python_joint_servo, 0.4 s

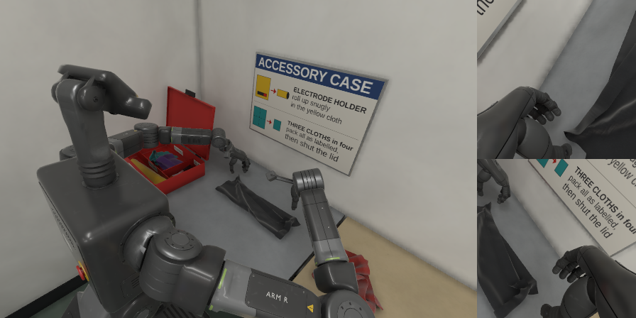R joints 67 60 -51 113 66 -68 25, 510 -239 999, 11 5 -99, 91 39 12, 50, tips 15 14 124, 21 79 125, 4 79 125, -13 80 122, -28 82 110. L joints 80 32 -84 73 69 -49 11, 635 132 865, 4 5 -100, -83 55 0, 46, tips 15 -16 125, 21 -77 125, 4 -77 125, -13 -78 122, -27 -80 110. Torso joints 275. Base. Camera -92 -469 1559, 64 54 -55, 67 -74 5
right.servo_j([1.162, 1.056, -0.898, 1.975, 1.152, -1.187, 0.429])
right.gripper.move(0.050)
right.move_thumb(0.015, 0.014, 0.124)
right.move_index(0.021, 0.079, 0.125)
right.move_middle(0.004, 0.079, 0.125)
right.move_ring(-0.013, 0.080, 0.122)
right.move_little(-0.028, 0.082, 0.110)
left.servo_j([1.388, 0.552, -1.460, 1.277, 1.210, -0.862, 0.186])
left.gripper.move(0.046)
left.move_thumb(0.015, -0.016, 0.125)
left.move_index(0.021, -0.077, 0.125)
left.move_middle(0.004, -0.077, 0.125)
left.move_ring(-0.013, -0.078, 0.122)
left.move_little(-0.027, -0.080, 0.110)
torso.move(0.275)
base.move(0.000, 0.000, 0.000)

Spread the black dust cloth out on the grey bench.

right.servo_j([1.151, 1.087, -0.883, 2.000, 1.181, -1.161, 0.400])
right.move_ring(-0.013, 0.079, 0.122)
right.move_little(-0.028, 0.081, 0.110)
left.servo_j([1.373, 0.541, -1.456, 1.247, 1.235, -0.835, 0.112])
left.gripper.move(0.045)
left.move_thumb(0.015, -0.016, 0.124)
left.move_little(-0.027, -0.081, 0.110)
